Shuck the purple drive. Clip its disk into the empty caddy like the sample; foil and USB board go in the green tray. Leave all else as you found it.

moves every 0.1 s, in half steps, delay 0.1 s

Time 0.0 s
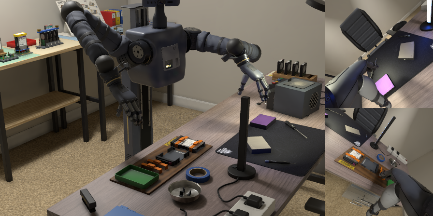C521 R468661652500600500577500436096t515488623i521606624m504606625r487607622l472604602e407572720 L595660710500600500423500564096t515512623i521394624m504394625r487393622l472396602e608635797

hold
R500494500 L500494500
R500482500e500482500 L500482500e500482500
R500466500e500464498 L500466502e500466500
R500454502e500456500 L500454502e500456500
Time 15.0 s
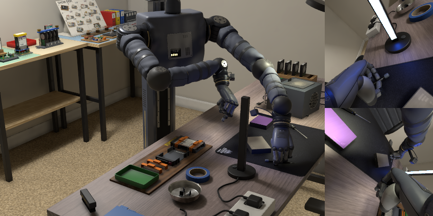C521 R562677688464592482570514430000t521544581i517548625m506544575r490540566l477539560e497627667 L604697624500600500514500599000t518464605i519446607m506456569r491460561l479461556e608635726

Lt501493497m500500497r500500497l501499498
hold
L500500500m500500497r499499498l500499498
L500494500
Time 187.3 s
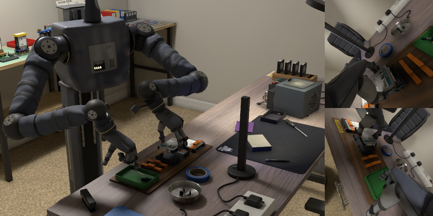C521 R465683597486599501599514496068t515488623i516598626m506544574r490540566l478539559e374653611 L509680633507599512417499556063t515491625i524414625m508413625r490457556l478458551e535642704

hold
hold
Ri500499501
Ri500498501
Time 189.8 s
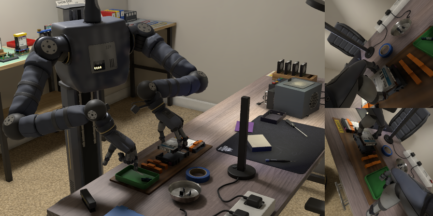C521 R465683597486599501599514496067t515488623i516595626m506544574r490540566l478539559e374653611 L509680633507599512417499556063t515491624i523414625m507413625r490457556l478458551e535642704

Ri500501500
Ri499502499
hold
Ri500502499
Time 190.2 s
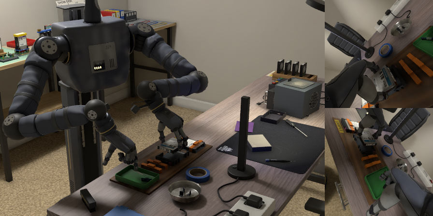C521 R465683597486599501599514496067t515488623i516596626m506544574r490540566l478539559e374653611 L509680633507599512417499556063t515491624i523414625m507413625r490457556l478458551e535642704

hold
hold
Ri500499500
hold
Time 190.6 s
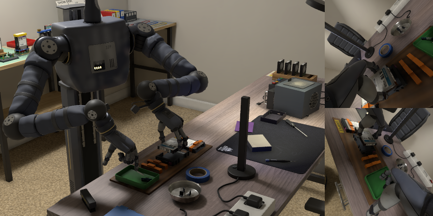C521 R465683597486599501599514496068t515488623i515598625m506544574r490540566l478539559e374653611 L509680633507599512417499556063t515491624i523414625m507413625r490457556l478458551e535642704

Ri500498501
hold
Ri500498501
hold
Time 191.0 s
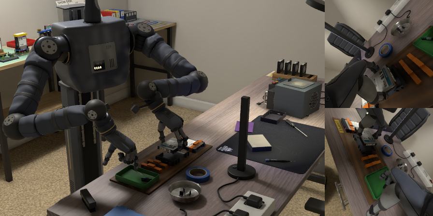C521 R465683597486599501599514496067t515488623i515596626m506544574r490540566l478539559e374653611 L509680633507599512417499556063t515491624i523414625m507413625r490457556l478458551e535642704

hold
Ri500501500
hold
Ri500502499
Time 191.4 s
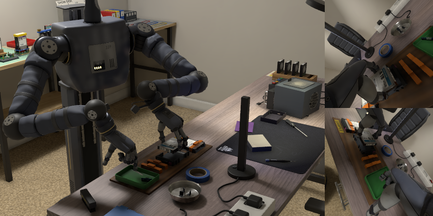C521 R465683597486599501599514496067t515488623i515595626m506544574r490540566l478539559e374653611 L509680633507599512417499556063t515491624i523414625m507413625r490457556l478458551e535642704

Ri500502499
R495500505t500505502i500497501
R480504514e481508512
R470510520i500496501e472514519
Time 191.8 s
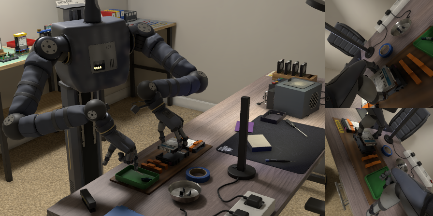C521 R465683597486599501599514496067t515489623i515597626m506544574r490540566l478539559e373653611 L509680633507599512417499556063t515491624i523414625m507413625r490457556l478458551e535642704

R474514517e474512517
R483516512i500501500e483508510
R493516507i500503499
R496514502i500504499
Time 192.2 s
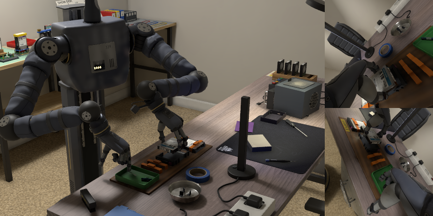C521 R460686601486599501599514496060t515493625i515593627m506544574r490540566l478539559e368655615 L508680633507599512417499556063t515491624i523414625m507413625r490457556l478458551e535642704

R498508500i500504499
Ri500507498
Ri500507498
hold
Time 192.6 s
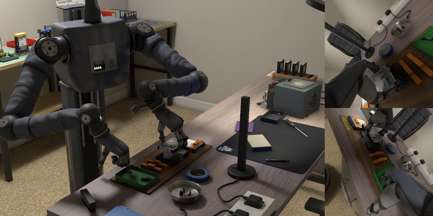C521 R459688601486599501599514496062t515493625i515596627m506544574r490540566l478539559e367656616 L509680633507599512417499556063t515491624i523414625m507413625r490457556l478458551e535642704

Ri499506498
Ri499506498
hold
hold
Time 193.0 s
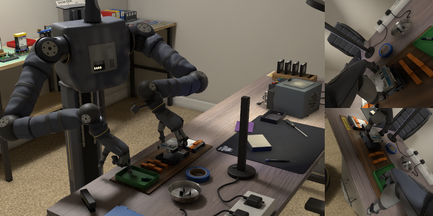C521 R459688601486599501599514496063t515493625i515599626m506544574r490540566l478539559e367656615 L509680633507599512417499556063t515491624i523414625m507413625r490457556l478458551e535642704

hold
hold
L500502500500500498500
L500506500498500496500
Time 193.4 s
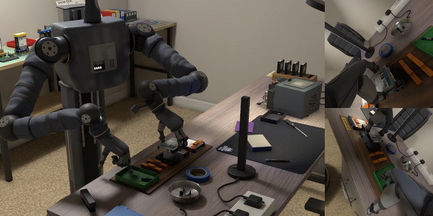C521 R459688601486599501599514496064t515493625i514601625m506544574r490540566l478539559e367656615 L509680633507599512417499556063t515491624i523414625m507413625r490457556l478458551e535642704

Ri501502499 L500510498496500496500
L502510498495498495500
L502510500497498494500
L500510500497500494500
